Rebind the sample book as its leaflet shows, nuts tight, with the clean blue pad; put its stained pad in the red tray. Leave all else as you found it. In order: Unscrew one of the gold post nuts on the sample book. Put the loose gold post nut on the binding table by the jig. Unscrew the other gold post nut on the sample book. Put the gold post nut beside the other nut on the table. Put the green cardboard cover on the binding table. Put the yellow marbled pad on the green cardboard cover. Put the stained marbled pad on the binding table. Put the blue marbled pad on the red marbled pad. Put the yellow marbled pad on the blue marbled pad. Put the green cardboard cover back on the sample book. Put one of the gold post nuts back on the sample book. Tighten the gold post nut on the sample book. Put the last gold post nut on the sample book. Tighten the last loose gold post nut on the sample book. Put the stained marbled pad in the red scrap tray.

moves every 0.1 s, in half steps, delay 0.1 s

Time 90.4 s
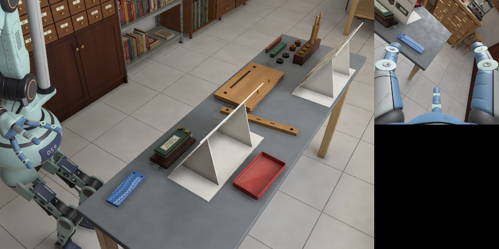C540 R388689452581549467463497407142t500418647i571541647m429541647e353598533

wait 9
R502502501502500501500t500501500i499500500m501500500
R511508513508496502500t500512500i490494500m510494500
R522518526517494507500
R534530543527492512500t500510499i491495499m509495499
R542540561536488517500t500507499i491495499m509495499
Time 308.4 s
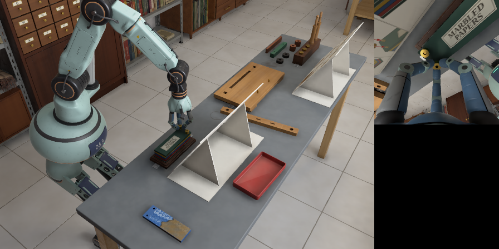C540 R496730524500600500406500535012t500486646i513507646m488507646e433609535

R500504500
R500504500
R500506500
R500506500
R500504500
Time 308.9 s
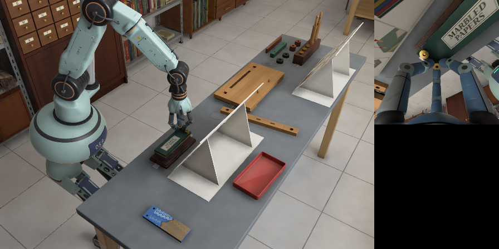C540 R496732524500600500406500535012t500486646i513507646m488507646e434609535

R500500500
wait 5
R500500500500546500500
R502500501502592501500
R502500501502610501500
R501500498500612500500
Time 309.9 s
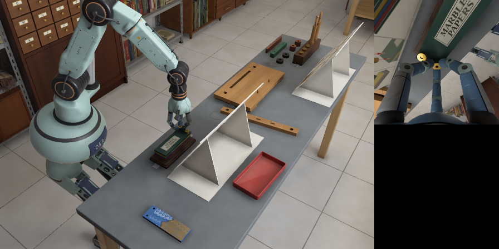C540 R496732524500600500429500571012t500486646i513507646m489507646e434609535

R500502500500614500500
R500500500500614500500
R501500498500612500500
R501500498500612500500
R501500498500612500500
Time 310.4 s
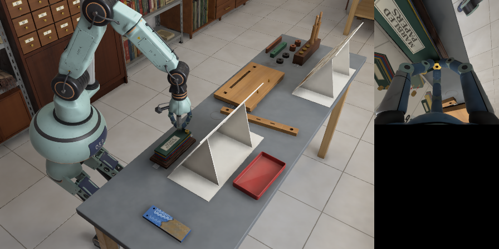C540 R496732524500600500527500596012t500486646i513506646m489508646e434609535

R500502500500612500500
R500502500501614498500
R500500500501612498500
R500500500502612501500
R500502500502612501500
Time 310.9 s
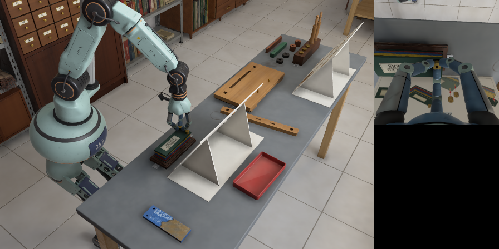C540 R496732524500600500597500525012t500486646i513506646m489507646e434609535

R500502500500612500500t501507497m509494495
R500500500500614500500
R500500500500612500500
R498502499500612500500
R500502500500612500500
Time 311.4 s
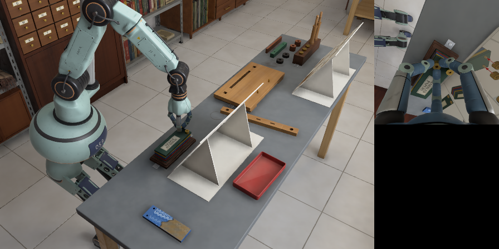C540 R496732524500600500569500428012t500486646i513506646m488507646e434609535

R500500500500612500500
R500500500501612498500
R499502502501610498500
R499502502500612500500
R500500500500612500500
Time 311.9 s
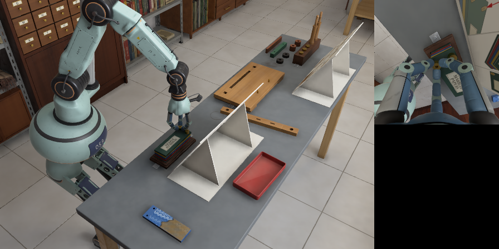C540 R496732524500600500472500404012t500486646i513506646m488507646e434609535

R500500500500612500500
R500502500500612500500
R502502501500614500500
R502500501500604500500
R500500500500564500500
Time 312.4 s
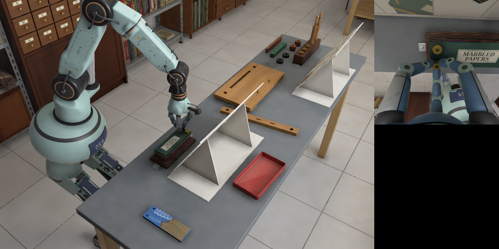C540 R496732525500600500403500477012t500486646i513506646m488507646e434609535

R500502500500524500500
hold
hold
R501500498500488500500t501506497i490496495m507496496
R501500498500470500500t500502499i496498498m502499499
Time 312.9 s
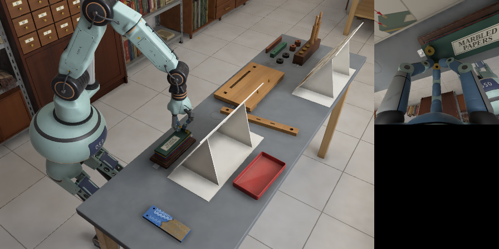C540 R496732525500600500400500495012t500486646i513506646m488507646e434609535

R501492498500436500500t500499500i501500500m499501500
R500484500500402500500t500496500i503501500m498502500
R500488500500386500500t500496500i504501500m498502500
R500496500500384500500
R500500500500382500500i502501500m498501500
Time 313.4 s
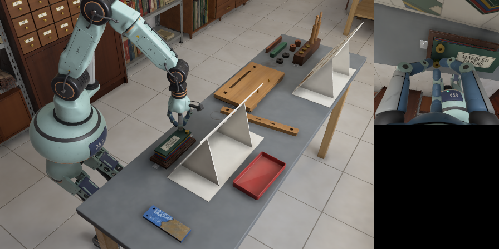C540 R496730524500600500432500426019t500482646i516508646m485508646e432608535

R500500500500384500500t500499500i501501500m498501500
R500500500500384500500i501501500
R500500500500384500500
R500500500500384500500
R500500500500384500500
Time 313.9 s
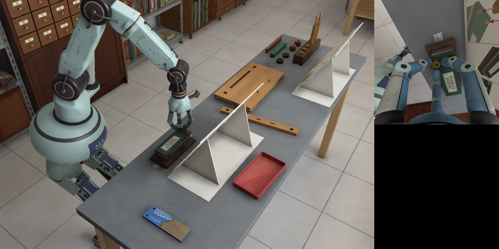C540 R496730524500600500534500406023t500480646i517509646m483510646e432608535

R500500500498384499500
R500500500498384499500
R500500500500384500500
R500500500499382502500
R500500500499384502500i500501500
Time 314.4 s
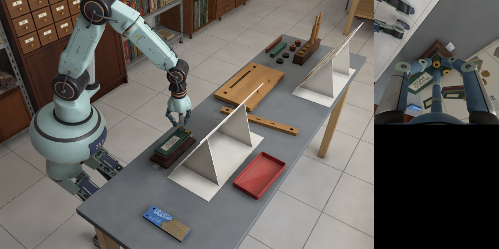C540 R496730524500600500599500487023t500480646i518509646m483510646e432608535

R500500500500384500500
R500500500500384500500
R500500500500384500500
R500500500500382500500
R500500500498384499500
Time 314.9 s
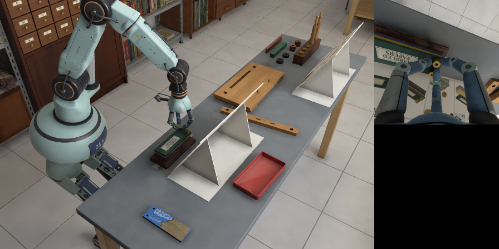C540 R496730524500600500557500582024t500480646i517510646m483510646e433608535

R500500500498384499500
R500500500500384500500
R500500500500384500500
R500500500500384500500
R500500500498382499500
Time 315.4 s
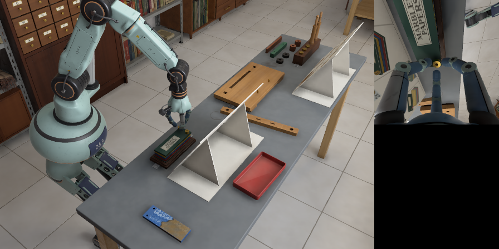C540 R496730524500600500453500588024t500480646i517510646m483510646e432608535

R500502500498390499500
R500508500500420500500
R500514500500454500500
R500512500500478500500
hold
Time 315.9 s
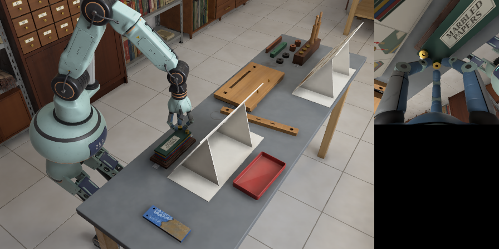C540 R496732524500600500406500534024t500480646i517510646m483510646e434609535

hold
hold
Rt500504500i496498500m504498500
hold
Rt500504500i496498500m504498500
Rt500504500i496498500m504498500
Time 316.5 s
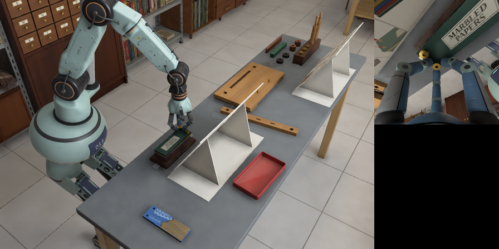C540 R496732524500600500406500533017t500484646i515509646m486508646e434609535

Rt500501499i498499499m502499499
Rt500504497i494496496m507496496
Rt500508496i490493494m511494494
Ri489493494m511493493
R500500500500524500500
R500500500500570500500m510494494
R501500498500602500500i491494495
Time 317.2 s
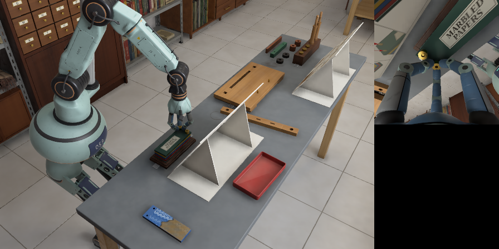C540 R496732524500600500416500554012t500486646i512507645m488507646e434609535

R501498498500612500500t500508496
R501498498500612500500
R500500500500614500500
R500500500502614501500i490495495m509492495
R500500500502614501500
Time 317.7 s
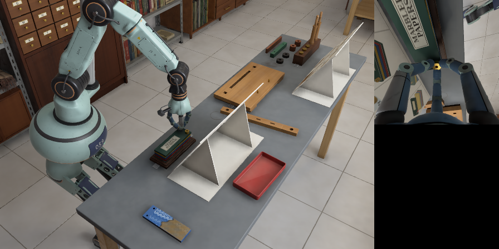C540 R496732524500600500506500600012t500486646i513507646m489508646e434609535

R500500500500612500500
R500500500500612500500
R500500500500614500500
R500500500500614500500
R500500500500612500500
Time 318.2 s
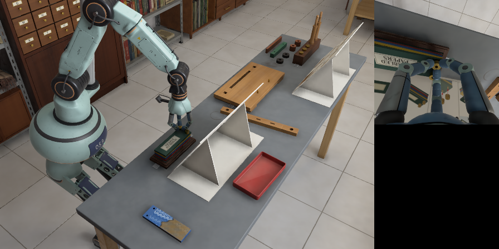C540 R496732524500600500590500544012t500486646i512507646m488507646e434609535

R500500500500614500500
R500500500501612498500
R500500500501612498500
R500498500502612501500
R500500500502614501500m509492494
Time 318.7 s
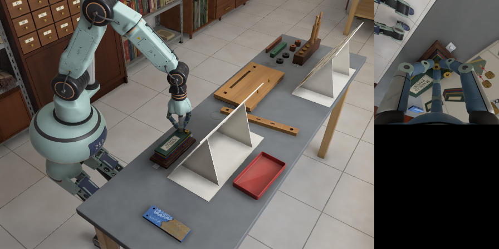C540 R496732524500600500583500444012t500486646i512507646m488507646e434609535

R500500500500614500500
R500498500500612500500
R500500500500614500500
R500500500500614500500
R500500500500614500500
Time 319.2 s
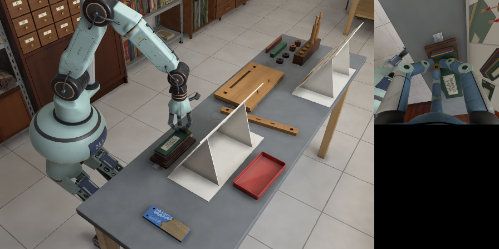C540 R496732524500600500492500400012t500485646i512507646m488507646e434609535

R500500500500614500500
R500500500500612500500
R500500500500612500500
R500500500500612500500
R502498501500614500500
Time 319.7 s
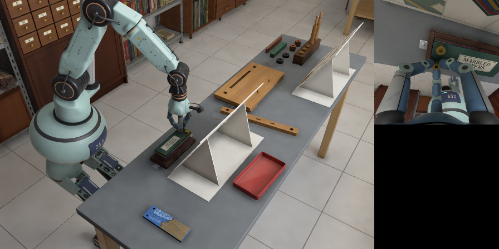C540 R496732524500600500409500458012t500485646i512507646m488507646e434609534

R502498501500588500500
R500500500500542500500
R500500500
hold
Ri492494495m509492494
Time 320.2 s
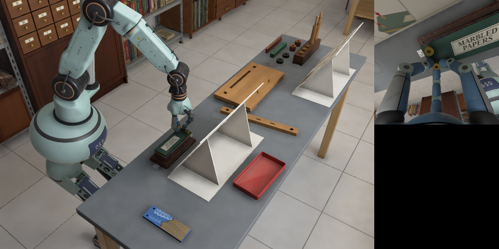C540 R496732524500600500400500497012t500486646i512507646m488507646e434609535

R500500500498494499500t500504498i496497497m504496497
R500500500498484499500t500501500i499500500m501500500
R501494498500456500500t500498500i502501500m498501500
R501486498500418500500t500497500i503501500m498502500
R500484500500392500500
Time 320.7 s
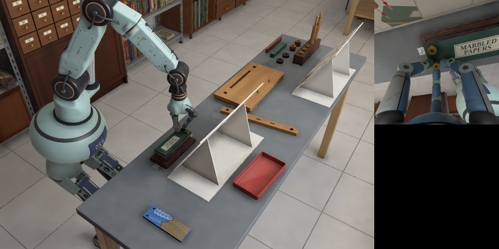C540 R496731524500600500407500463017t500483646i514509646m486508646e433609535

R499492502500384500500
R500500500500382500500t500499500i502501500m498501500
R500502500500382500500t500498501i502501501
R500500500500384500500
R500500500500384500500m499501501
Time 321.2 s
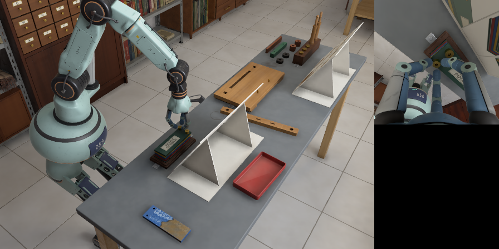C540 R496730524500600500489500401022t500481647i517510646m484509646e433608535

R500500500498384499500
R500500500498384499500
R500500500499382502500
R500500500499382502500
R500500500500384500500
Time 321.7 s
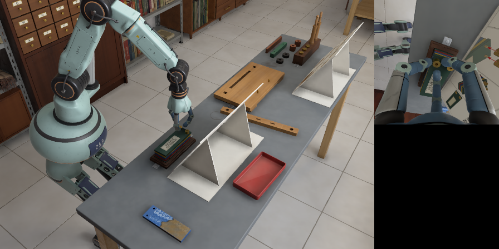C540 R496730524500600500583500445023t500480647i517510647m483510647e433608535

R500500500500384500500
R500500500500384500500
R500500500500384500500
R500500500500384500500
R500498500500384500500
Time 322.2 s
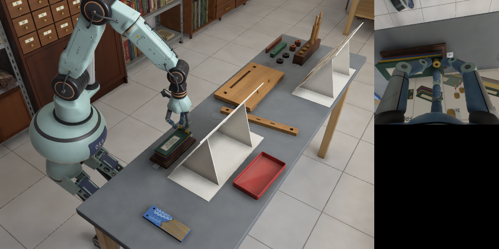C540 R496730524500600500588500548023t500480647i517510647m483510647e433608535

R500500500498382499500
R500500500498384499500
R500500500500384500500
R500500500500384500500
R500500500498384499500
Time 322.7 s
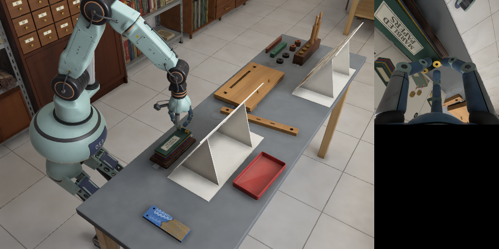C540 R496730524500600500498500600023t500480647i517510647m483510647e432608535

R500500500498384499500
R500500500499384502500
R500500500499384502500
R500504500500402500500
R500512500500438500500
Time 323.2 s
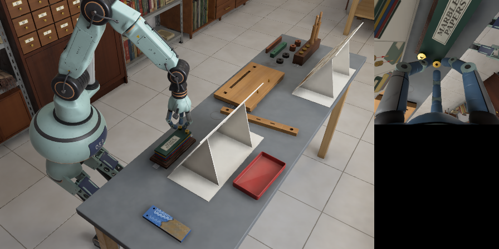C540 R496730524500600500412500548023t500480647i517510647m483510647e433609535

R500514500500466500500
R500508500
hold
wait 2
Rt500505500i496497500m505497500
hold
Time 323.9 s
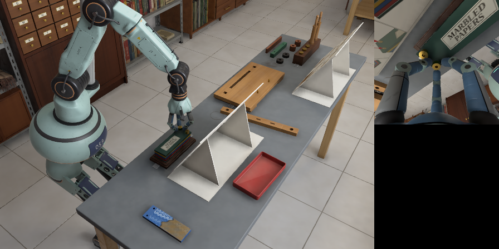C540 R496732524500600500406500535023t500481647i517510647m483510647e434609535

Rt500506500i495497500m505497500
Rt500502499i498499499m503498498
Rt500505497i494497497m507496496
Rt500507496i492496495m509494494
R500500500500524500500
R500500500500570500500t500506497
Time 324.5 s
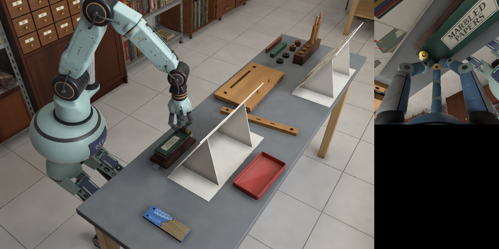C540 R496732524500600500407500537013t500485646i512507646m487508646e434609535

R500500500500602500500m508495496
R500498500500610500500
R500498500500610500500t500507497i491497496m509493495
R500500500500614500500t500508496i490496495m510492494
R500500500500614500500i489496494m510491493
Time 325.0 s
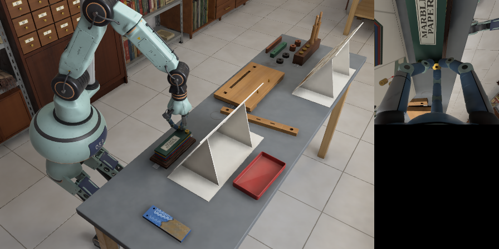C540 R496732524500600500476500597012t500486646i513506646m488508646e434609535

R500498500500612500500t500508496
R500498500500610500500
R500500500500612500500i489497495
R500500500500614500500
R501498498500612500500
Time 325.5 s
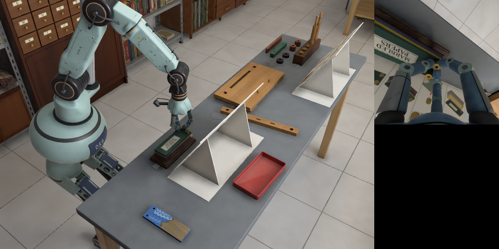C540 R496732524500600500572500569012t500486646i513506645m488508646e434609535

R501498498501612498500
R500500500501612498500
R500500500500612500500
R500500500502612501500
R501498498502614501500
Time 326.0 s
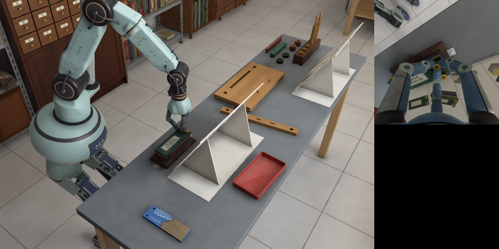C540 R496732524500600500596500471012t500486646i513506645m488508646e434609535

R501498498500612500500i488498495m510490494
R500500500500614500500
R500500500500612500500
R498500499500612500500
R498500499500612500500
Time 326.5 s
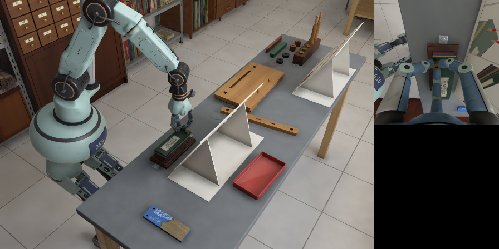C540 R496732524500600500522500403012t500486646i512506645m487507646e434609535

R498498499500612500500
R500498500500612500500
R500500500500612500500
R500500500500614500500
R500498500500612500500
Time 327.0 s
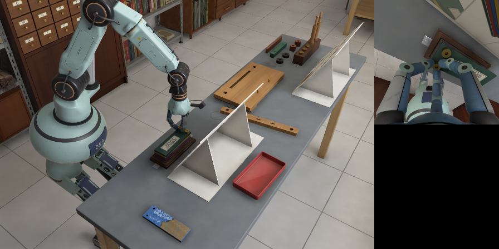C540 R496732524500600500426500432012t500486646i512506646m487507646e434609534

R500498500500612500500
R500500500500588500500
R500500500500542500500
Rt500507497i492499496m509492494
Rt500505497i494500497m508493495
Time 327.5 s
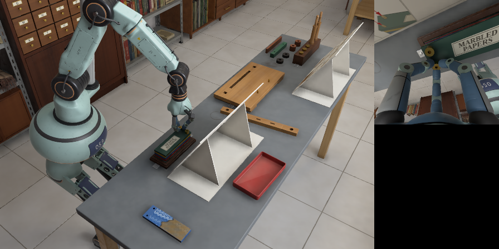C540 R496732524500600500400500497012t500486646i512507646m487507646e434609534

hold
R502498501498494499500t500503499i497499499m504496498
R502498501498484499500t500500501i500499500m501500500
R499494502500456500500t500498500i501501500m498501500
R500486500500418500500t500496500i503501500m497502500
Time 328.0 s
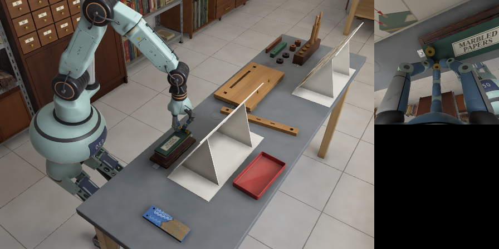C540 R496732524500600500401500487015t500485647i513508646m486508647e434609535

R500486500500392500500
R500492500500384500500t500498500i502501500m498501500
R500498500500384500500t500499500i502501500m498501500
R500500500500384500500t500499500
R500502500500384500500
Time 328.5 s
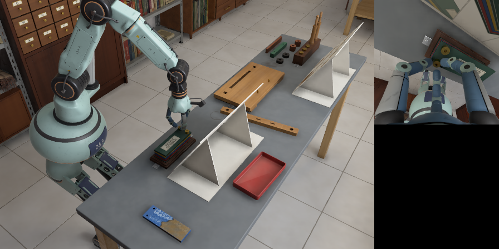C540 R496730524500600500458500409022t500481646i516509646m483510647e433608535

R500502500500384500500i501501501
R500500500500382500500
R500500500500382500500
R500500500498384499500
R500500500498384499500
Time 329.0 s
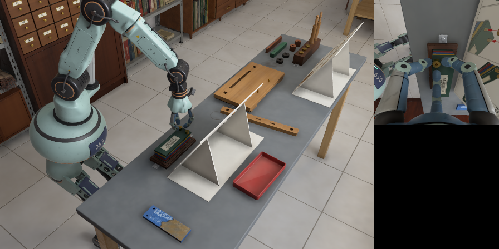C540 R496730524500600500561500421024t500481646i517510647m483510647e433608535

R500500500500384500500
R500500500499384502500
R500500500499382502500
R500500500500384500500
R500500500500384500500
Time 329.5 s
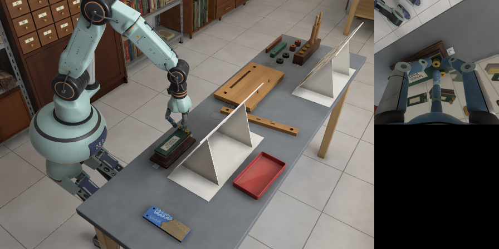C540 R496730524500600500598500517024t500481646i517510647m483510647e433608535

R500500500500382500500
R500500500500384500500
R500500500498384499500
R500500500498384499500
R500500500500384500500
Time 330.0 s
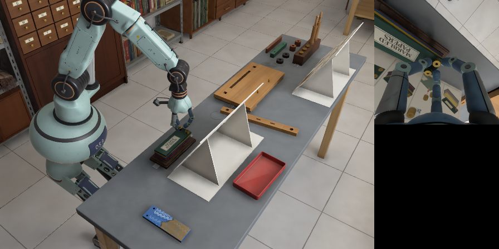C540 R496730524500600500530500595024t500481646i517510647m483510647e433608535

R500500500500382500500
R500500500498384499500
R500500500498382499500
R500500500500384500500
R500504500500404500500
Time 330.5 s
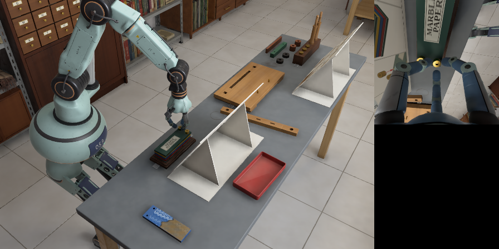C540 R496730524500600500429500570024t500481646i517510647m483510647e433608535

R500512500500436500500
R500514500500466500500
R500508500
R500502500498498499500
hold
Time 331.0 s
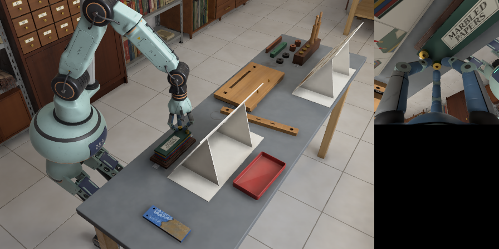C540 R496732524500600500406500535024t500481646i517510647m483510647e434609535

R500500500500500500500
hold
hold
Rt500504501i495497500m505497500
hold
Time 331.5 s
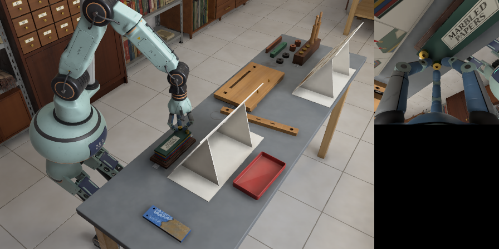C540 R496732524500600500406500535022t500481647i517510647m483510647e434609535

Rt500505500i495497500m505497500
Rt500502499i497498499m503499499
Rt500504497i493496496m506497496
Rt500508496i489494493m511494494
Rt500509496i487493493m512493493
Ri488493493
R500498500500526500500
R500498500500570500500
